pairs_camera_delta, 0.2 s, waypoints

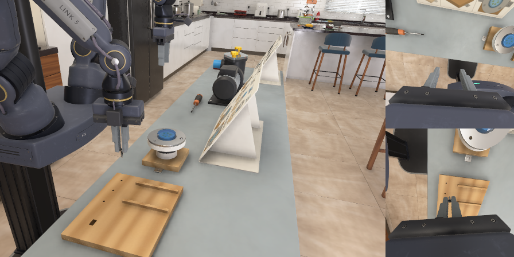R -180 46 698, -5 90 43, 100 7 -2, 8. L -109 -254 1039, -5 90 43, -21 41 -89, 50. Base. Camera 486, 5 -90 -43

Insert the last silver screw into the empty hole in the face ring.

R: position x=+13 y=-17 z=+18 rotation rx=+1.5 ry=-22.4 rz=-10.7 grip=-7 | base forward=+0 left=+0 turn_left=+0.0
